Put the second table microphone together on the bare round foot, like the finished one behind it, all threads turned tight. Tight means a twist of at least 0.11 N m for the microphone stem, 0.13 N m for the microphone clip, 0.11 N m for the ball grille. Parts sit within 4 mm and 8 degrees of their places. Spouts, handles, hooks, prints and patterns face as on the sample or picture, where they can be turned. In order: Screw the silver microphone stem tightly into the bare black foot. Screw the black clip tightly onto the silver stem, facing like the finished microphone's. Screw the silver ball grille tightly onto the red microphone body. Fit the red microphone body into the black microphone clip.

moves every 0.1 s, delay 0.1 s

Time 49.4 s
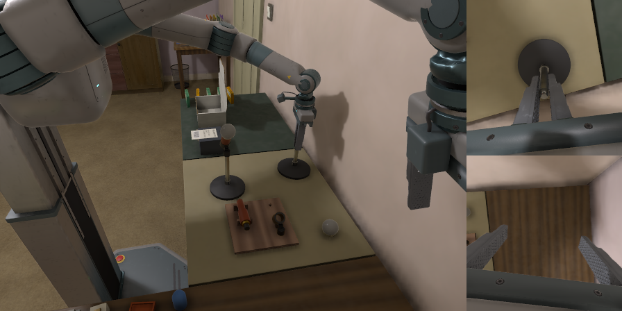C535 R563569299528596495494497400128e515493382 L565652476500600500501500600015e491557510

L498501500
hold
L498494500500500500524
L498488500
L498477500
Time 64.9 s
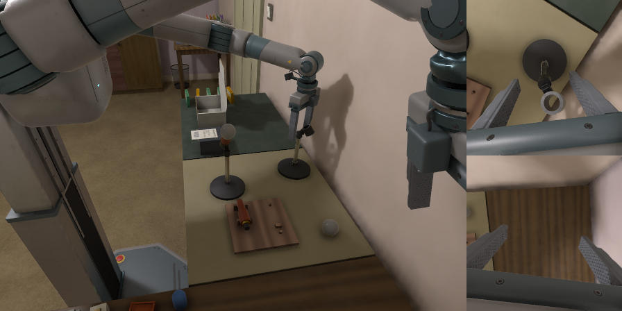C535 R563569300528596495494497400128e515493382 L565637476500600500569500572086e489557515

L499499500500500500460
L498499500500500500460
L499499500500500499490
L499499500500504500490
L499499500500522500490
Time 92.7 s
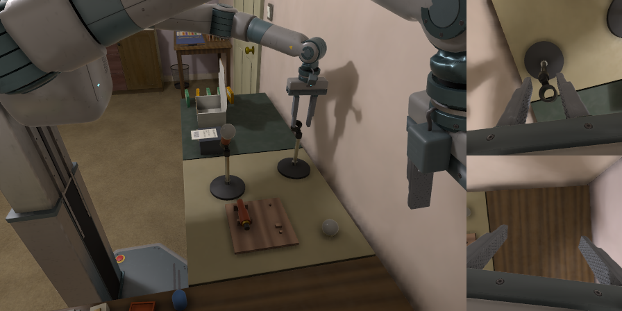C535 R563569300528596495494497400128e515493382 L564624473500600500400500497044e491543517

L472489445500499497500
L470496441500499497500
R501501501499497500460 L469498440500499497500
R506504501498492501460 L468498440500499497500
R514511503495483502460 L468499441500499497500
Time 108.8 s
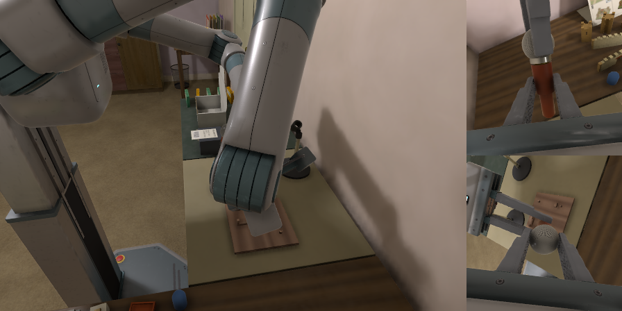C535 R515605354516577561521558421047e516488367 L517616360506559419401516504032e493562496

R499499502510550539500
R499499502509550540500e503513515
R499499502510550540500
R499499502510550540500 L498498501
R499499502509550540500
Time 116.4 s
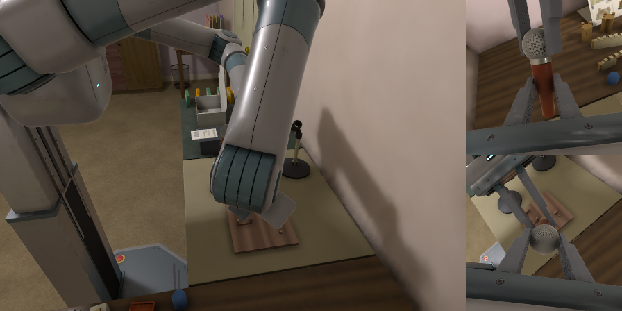C535 R515605354515577561571535438048e517493372 L517616360506559419401516504032e493562496

R499499501510550540500
R499498501510550540500
R499498501510550540500
R499499501510550540500
R499499501510550539500
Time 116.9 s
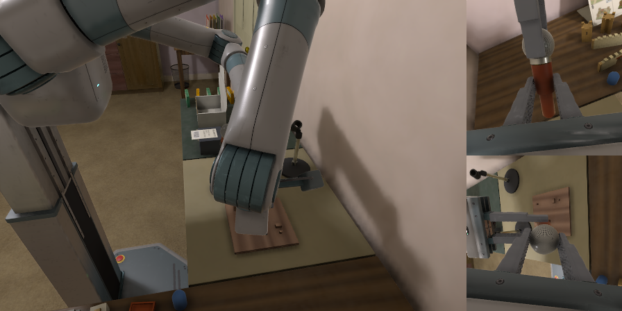C535 R515605355516577561483563425048e517492371 L517616360506559419401516504032e493562496

R499499501510550539500
R499498501509550540500
R499498501510550540500
R499499501510550540500
R498499501508541532500
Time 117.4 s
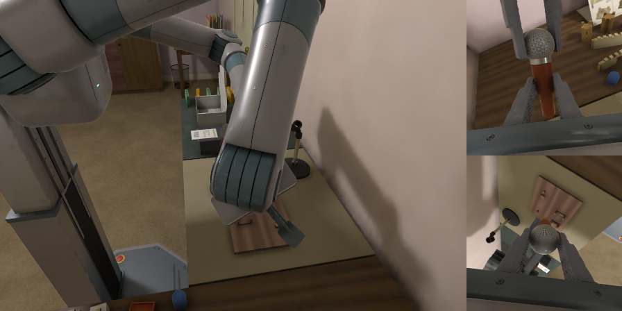C535 R515605355515578561410536477048e517492371 L517616360506559419401516504032e493562496

R499499501505525519500
R499499501502511508500
hold
hold
hold
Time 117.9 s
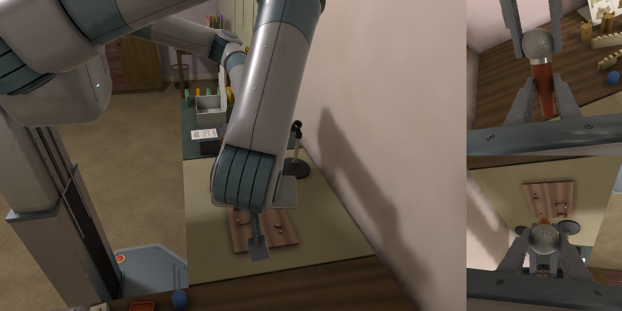C535 R515605355516577561401508514048e517491370 L517616360506559419401516504032e493562496

R498499501500500500510
hold
hold
hold
R499498500499497497500
R499498500496483486500e499499499
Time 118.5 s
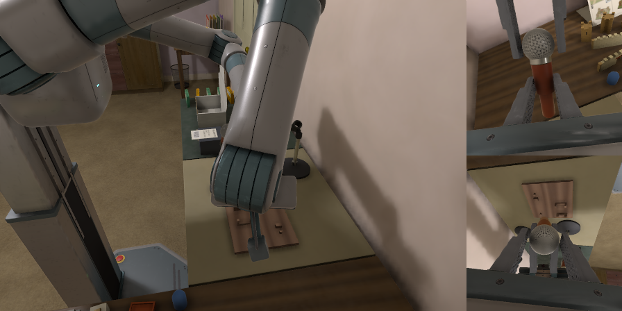C535 R515605355515577562401508514058e517491370 L517616360506559419401516504032e493562496

R499498501494467474500
R498499501492456465500
R498499501491452461500
R498499501490451460500
R499499501490450460500
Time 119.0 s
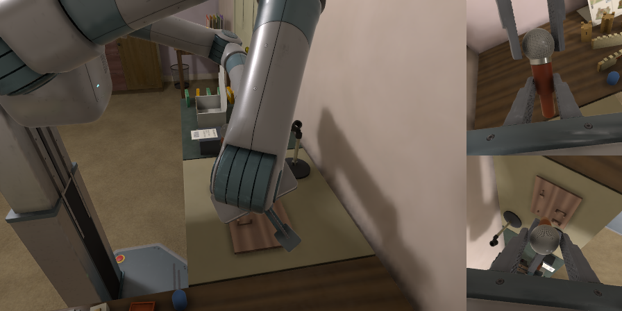C535 R515605355515577562415542468058e517491370 L517616360506559419401516504032e493562496

R499499501490450460500
R499499501490450460500
R498499500490450460500
R498499500490450460500
R498499501491450460500
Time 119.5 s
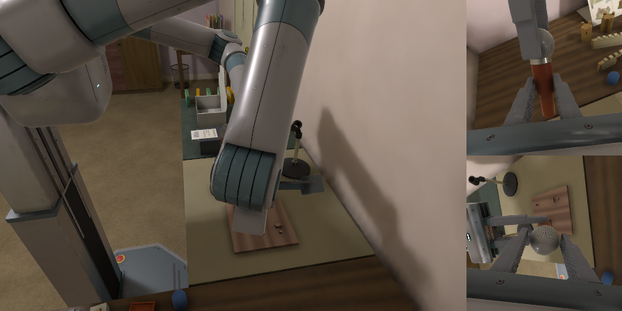C535 R515605355516578561494563422058e517492372 L517616360506559419401516504032e493562496

R498499501491450460500
R498499501490450460500
R499499501490450460500e500501502
R499499501490450460500
R499498501490450460500
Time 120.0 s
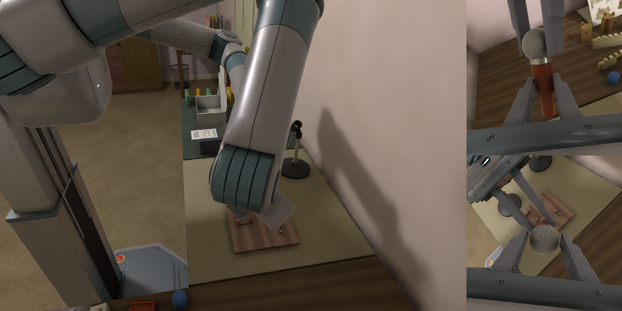C535 R515605355516577561578528444058e517494372 L517616360506559419401516504032e493562496

R498499501490450460500
R498499501490450461500
R498499501490450461500
R499499501490449460500
R499499500490449460500
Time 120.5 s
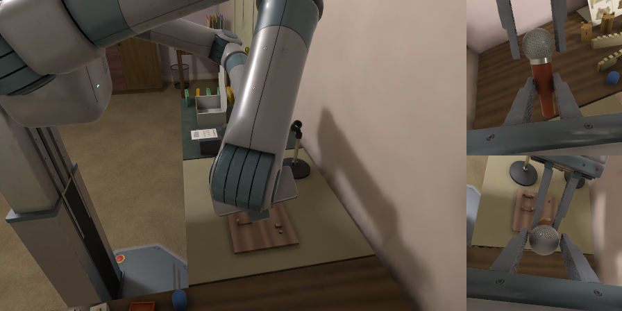C535 R515605355516577561594469515058e517495373 L517616360506559419401516504032e493562496

R499499500490450460500
R498499501490450460500
R498499501491450460500e501502502
R498499501490450460500
R498499501490450460500
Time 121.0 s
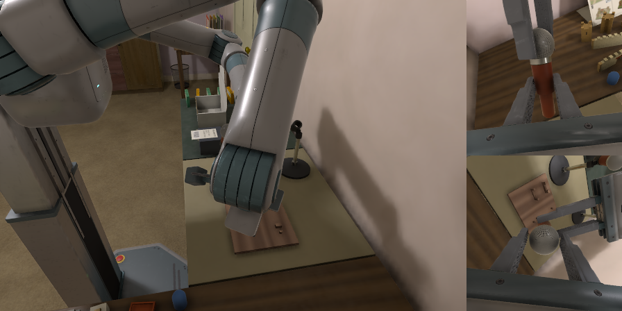C535 R515605355516577561527437573058e517496375 L517616360506559419401516504032e493562496

R498499501490450460500
R499499501490450461500
R499498500490450460500
R499498500491453462500
R498499501494467473500
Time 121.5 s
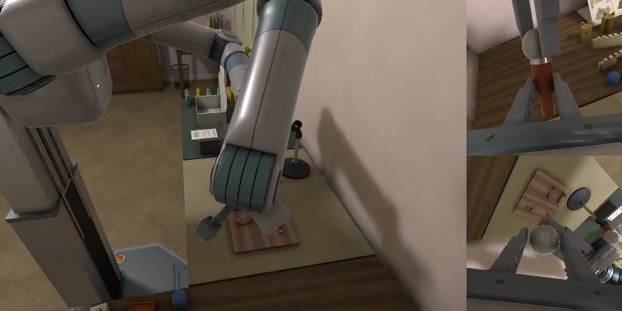C535 R515605355515577561437460566058e518498376 L517616360506559419401516504032e493562496

R498499501496483486500
hold
R499499501499499499487
R499499501500500500500
hold
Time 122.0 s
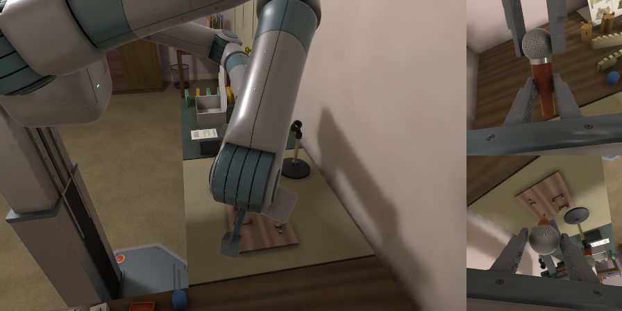C535 R515605355516578561413482546058e518499377 L517616360506559419401516504032e493562496

hold
hold
R498499501500500500495
R498499501500503502500
R498499501503517513500
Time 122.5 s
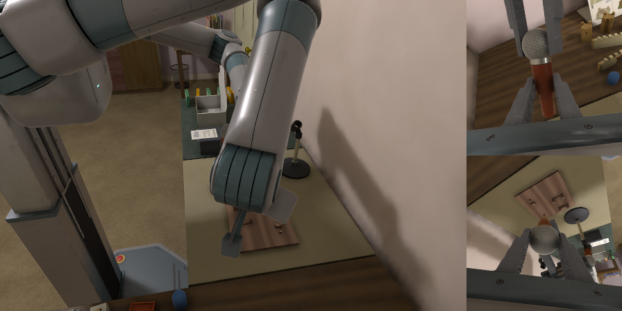C535 R515605355516577561413481546048e518499377 L517616360506559419401516504032e493562496

R498499501506532526500
R498499501509544535500e500495496
R498499501510548538500
R498498501510550539500
R498499501510550540500
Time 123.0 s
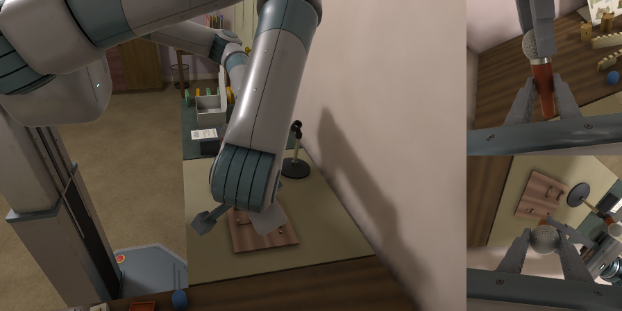C535 R515605355516577561463447576048e518497375 L517616360506559419401516505032e493562496

R499498501510550540500
R499499501510550540500
R498498501510550540500
R498499501510550540500
R498498501510550539500
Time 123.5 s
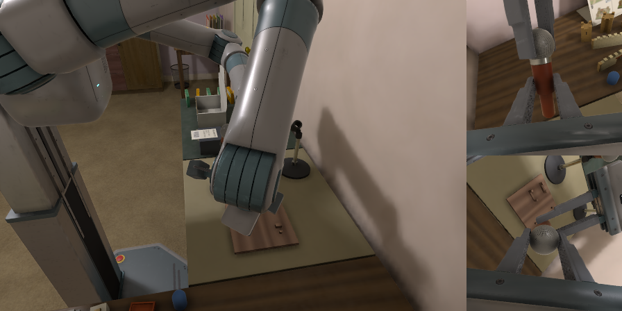C535 R515605355516578561555442560048e517496374 L517616360506559419401516505032e493562496

R498498502510550539500
R499498502510550539500
R499499502510550540500
R499499501510550540500
R499499501510550539500
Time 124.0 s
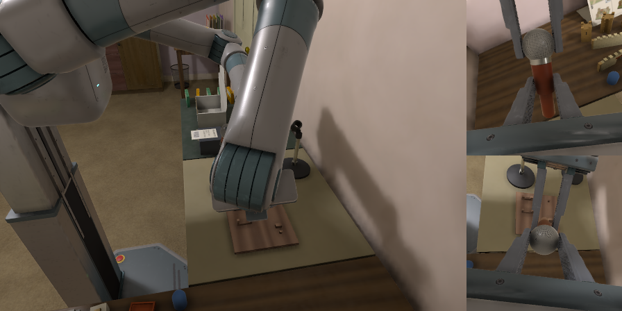C535 R515605355515578561599487491048e517495374 L517616360506558419401516504032e493562497

R499498501510550539500
R499498501510550539500e499495496
R499498501510550540500
R499498501510550540500
R499499501510550540500
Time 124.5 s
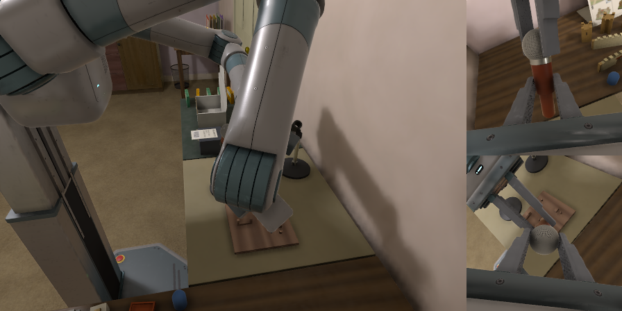C535 R515605355515577562556544430048e517493372 L517616360506558419401516504032e493562497

R499499501509550539500
R499499501509550539500
R499499501509550540500
R499499501510550540500
R499499501510550540500
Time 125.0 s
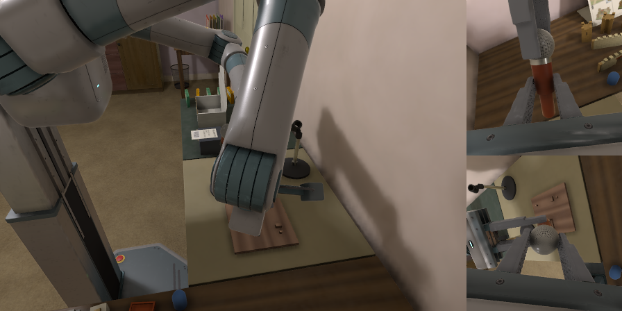C535 R515605355515577561465562430048e517492371 L517616360506558419401516504032e493562496

R499499500509550539500
R499499500509550540500
R498499501509550540500e499497497
R498499501509548538500
R498499501506534526500
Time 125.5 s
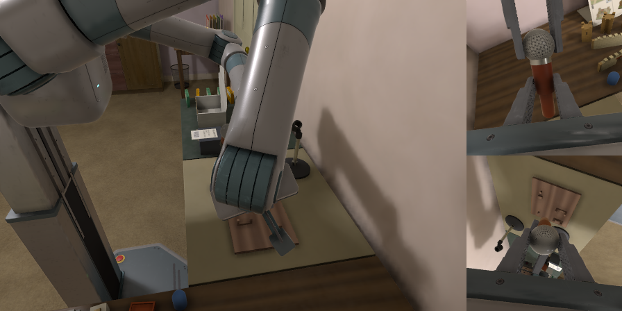C535 R515606355515577561404526491048e517492370 L517616360506559419401516504032e493562496

hold
R499499501501506504500
hold
hold
R499499501500500500500
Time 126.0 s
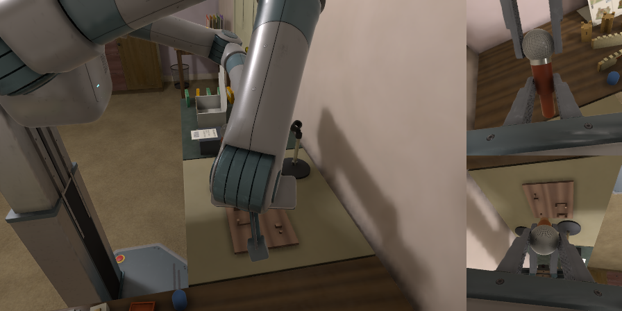C535 R515606355516577561401509514048e516491369 L517616360506559419401516504032e493562496

hold
hold
R498499501500500500510
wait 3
R499498500498492493500
R499498500495477481500
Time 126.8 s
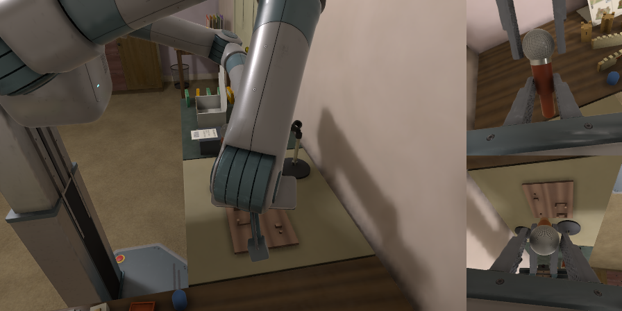C535 R515606355516577561401508514058e516491369 L517616360506559419401516504032e493562496

R499498501493463471500
R498499501492456465500
R498499501491454464500
R498499501491454463500
R499499501491454463500
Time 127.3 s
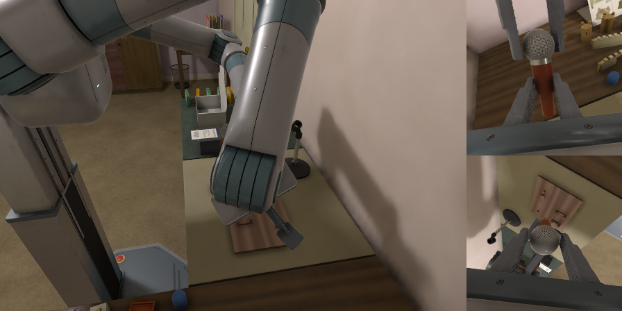C535 R515606355515577562418544465058e517491370 L517616360506559419401516504032e493562496

R498499501491454463500
R498499501491454463500
R498499501491454463500
R499499501493462470500
R499499501496477481500
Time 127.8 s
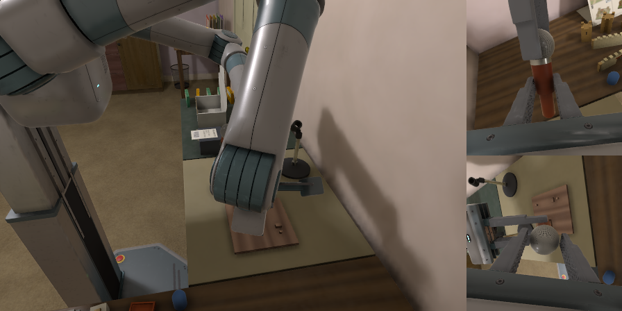C535 R515606355516577561491563423058e517493371 L517616360506559419401516504032e493562496

R498498501498490492500
hold
R498499500500499500487
R499499501500500500500
R499499501
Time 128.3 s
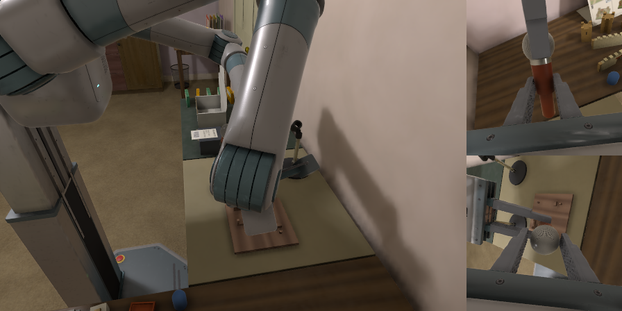C535 R515605355516577561517559421048e517493372 L517616360506559419401516504032e493562496

R499499501500500500495
R498499501502509507500
R498499501504524519500
R498499501507538530500
R499499501509545536500
R499499501509548538500e499497497
